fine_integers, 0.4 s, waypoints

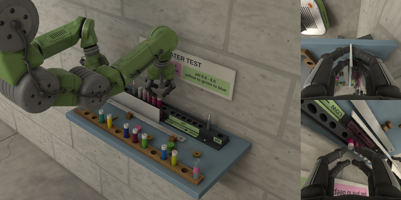R 640 -138 89, 26 25 -93, -71 71 0, 17, tips 19 -16 147, 18 17 147, -18 9 144, -18 -9 143. L 577 87 25, 0 -37 -93, 100 0 0, 0, tips 18 6 146, 18 -8 146, -18 -7 146, -18 6 146. Base. Camera -230 -861 770, 63 56 -54, 66 -75 1
63978,-13809,8892,-10657,25821,1968,1654,1867,-1562,14714,1842,1692,14720,-1842,913,14355,-1842,-931,14345,57663,8655,2469,20077,20150,-3866,0,1843,624,14624,1842,-755,14577,-1842,-727,14567,-1842,648,14606,0,0,0

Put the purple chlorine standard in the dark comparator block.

49277,-18763,8966,-8919,26443,1611,2305,1867,-1980,14619,1842,2048,14628,-1842,1880,14594,-1842,-1853,14598,57623,8655,2514,20056,20130,-3891,0,1843,-1160,13721,1842,1861,13066,-1842,1954,12894,-1842,-2143,12818,-1,4,1
